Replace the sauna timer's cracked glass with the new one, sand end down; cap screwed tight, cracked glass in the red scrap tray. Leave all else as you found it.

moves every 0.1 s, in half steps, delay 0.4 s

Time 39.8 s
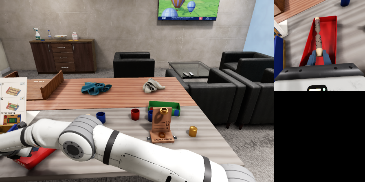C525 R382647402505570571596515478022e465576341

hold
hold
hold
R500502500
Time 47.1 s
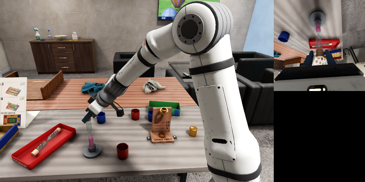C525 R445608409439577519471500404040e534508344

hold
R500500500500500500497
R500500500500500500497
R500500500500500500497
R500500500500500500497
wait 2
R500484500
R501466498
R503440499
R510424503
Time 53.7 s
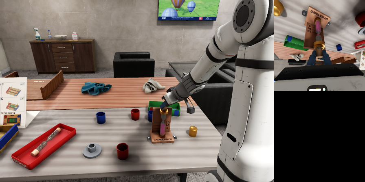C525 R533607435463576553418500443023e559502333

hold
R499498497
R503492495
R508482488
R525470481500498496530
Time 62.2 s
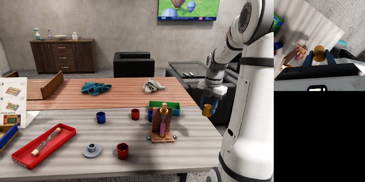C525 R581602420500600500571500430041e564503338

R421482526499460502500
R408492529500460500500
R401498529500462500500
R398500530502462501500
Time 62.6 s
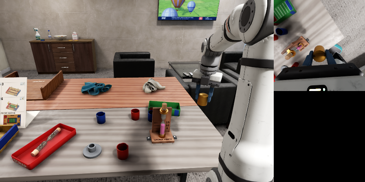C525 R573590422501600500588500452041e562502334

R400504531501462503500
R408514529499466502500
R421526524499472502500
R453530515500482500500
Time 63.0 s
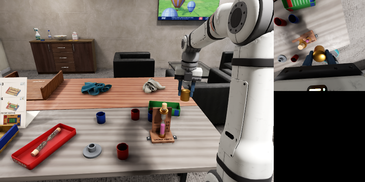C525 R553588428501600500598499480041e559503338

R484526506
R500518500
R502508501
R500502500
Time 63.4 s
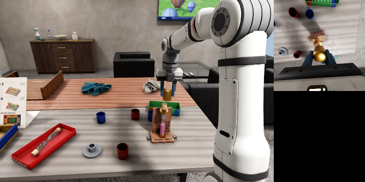C525 R535592433500600499600500503041e554505346

hold
hold
R500512500
R500526500
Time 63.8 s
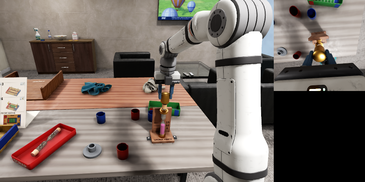C525 R534595434500600500600500504041e553505348

R500538500
R500540500
R500530500
R500518500
R500512500502500501500
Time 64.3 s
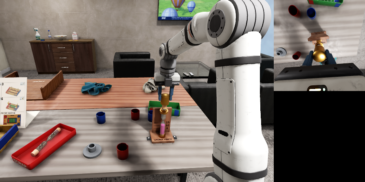C525 R534598434500600500600500504041e553506349

R501510498
hold
R500504500
hold
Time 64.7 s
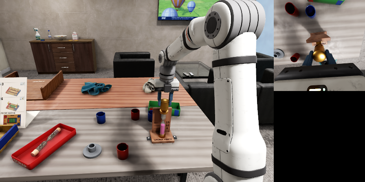C525 R534605434500600500600500504041e553506351

hold
R500504500500514500500
R500504500500534500500
R500504500500562500500
R500504500500588500500
R500504500500604500500
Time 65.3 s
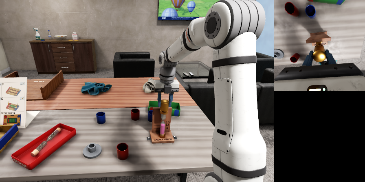C525 R534606434500600500600500503041e553507351

R500504500499610502500
R500504500499612502500
R500504500499612502500
R500504500501612503500
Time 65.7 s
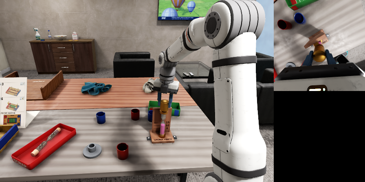C525 R534606434500600500589500454041e553507351

R500504500501614503500
R500504500501614503500
R500504500501614503500
R500504500502612501500
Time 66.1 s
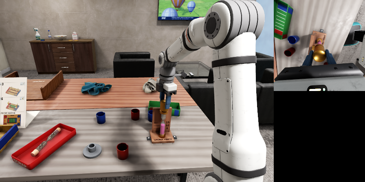C525 R534606434501600500528500404041e553507352

R500504500502612501500
R500504500502614501500
R499502502502614501500
R499502502502614501500
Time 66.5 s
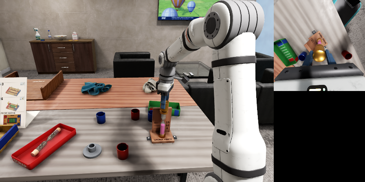C525 R534606433501600499449500414041e553507352

R499502502502614501500
R500502500502612501500
R500502500502612501500
R500502500503612499500
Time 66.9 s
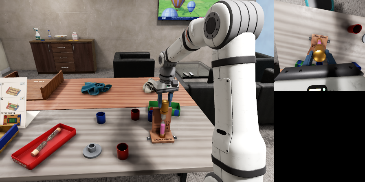C525 R534606433500600499402500479041e553507352

R502502501503612499500
R502502501503612499500
R502502501503612499500
R502502501503612499500
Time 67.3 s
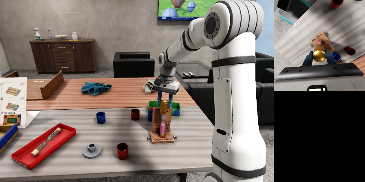C525 R534606433500600499418500558041e553507352

R502502501501612498500
R502502501501612498500
R502502501501610498500
R502502501500606500500
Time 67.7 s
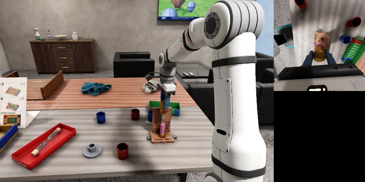C525 R534606433500600499487501599041e553507352

R502502501500598500500
R500502500500576500500
R500502500500550500500
R500502500500524500500
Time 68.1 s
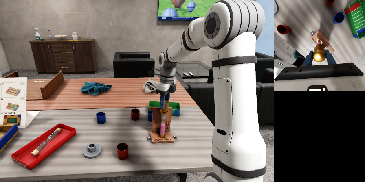C525 R534606434500600500563501578041e553507352

hold
hold
R500502500500500500512
hold
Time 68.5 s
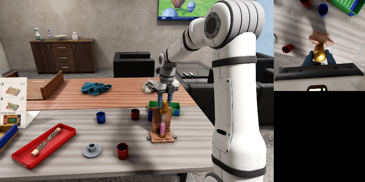C525 R534606434500600500592500539041e553507352

hold
hold
R500498500500496500500
R500498500500484500500
R500500500500466500500
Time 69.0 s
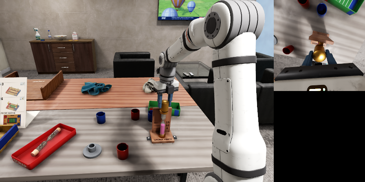C525 R534606434500600500593500538047e553507352

R500500500500440500500
R500500500501414498500
R500500500501398498500
R501500498500392500500
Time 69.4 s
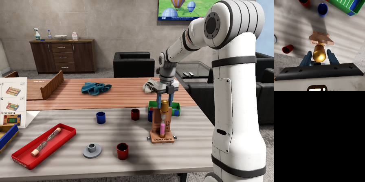C525 R534606434500600500591500542053e553507352

R500498500500390500500
R500498500500390500500
R500500500500388500500
R500500500500388500500
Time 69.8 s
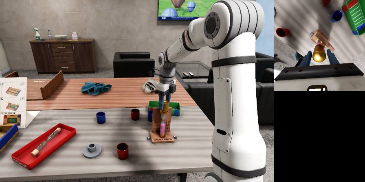C525 R534606434500600500553500585053e553507352

R500500500501390498500
R500498500501390498500
R500500500498388499500
R500500500498388499500
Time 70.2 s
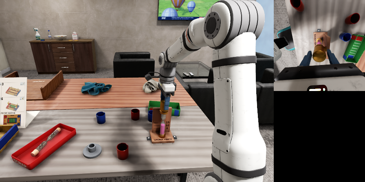C525 R534606434500600500475500597053e553507352

R500500500500388500500
R501498498500390500500
R501500498500390500500
R500500500501388498500
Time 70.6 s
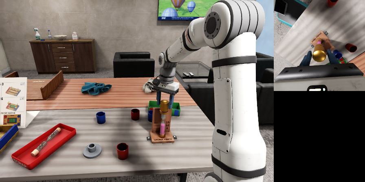C525 R534606434500600500412500548053e553507352

R500500500501388498500
R500498500500390500500
R500500500500390500500
R500500500500388500500
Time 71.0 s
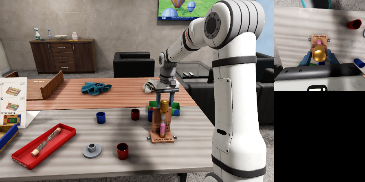C525 R534606434500600500405500469053e553507352

R500500500501388498500
R500498500501390498500
R500500500500390500500
R500500500500388500500
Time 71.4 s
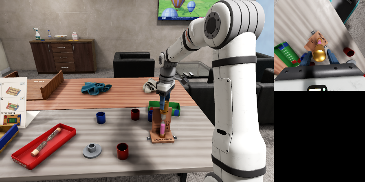C525 R534606434500600500457500410053e553507352

R502500501500388500500
R500498500501390498500
R500498500501394498500
R500500500500402500500
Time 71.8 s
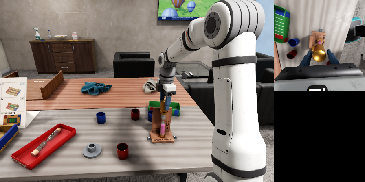C525 R534606434500600500537500407053e553507352

R500500500500426500500
R500500500500452500460
R501500498500474500460
R501500498500488500460
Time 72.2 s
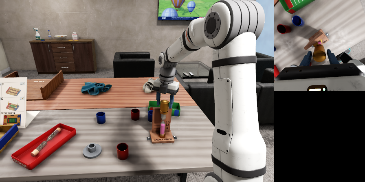C525 R534606434500600500593500462053e553507351

R500500500500496500460
R500498500500500500490
R500500500500514500490
R500500500500532500490
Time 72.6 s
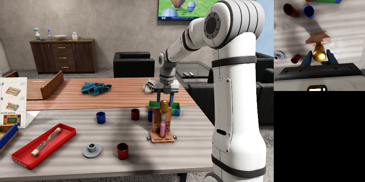C525 R534606434500600500600500502044e553507352

R500500500500560500500
R500500500500586500500
R500500500500602500500
R500500500499608502500
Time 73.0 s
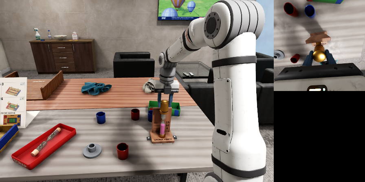C525 R534606434500600500600500500041e553507352

R500500500499612502500
R500500500499612502500
R500500500501612503500
R500500500501612503500
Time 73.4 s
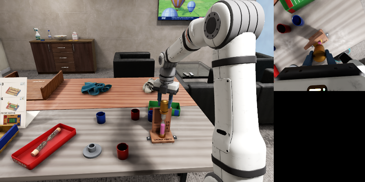C525 R534606434500600500584500446041e553507352

R500500500501612503500
R500500500501612503500
R500500500502612501500
R500500500502612501500
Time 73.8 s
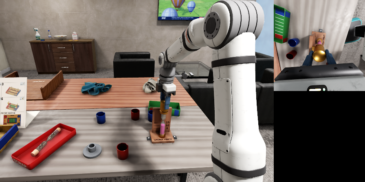C525 R534606434501600500518500402041e553507352

R500500500502612501500
R500500500502612501500
R500500500502612501500
R500500500502612501500
